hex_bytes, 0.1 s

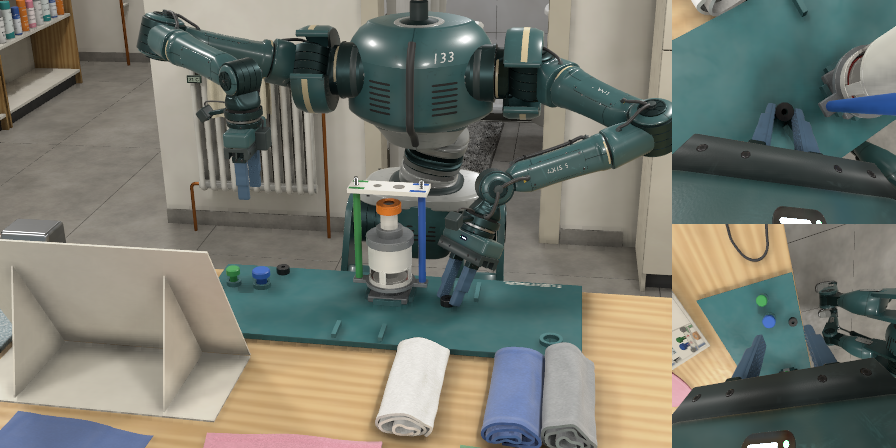R -187 691 1764, 0 100 0, 24 0 97, 54. L 170 856 1618, -39 88 -25, -55 -1 83, 25. Base. Camera 886, -2 40 92, 100 4 0

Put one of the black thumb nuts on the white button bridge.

80080080080080080081E8118007DF800800800FF5800800800
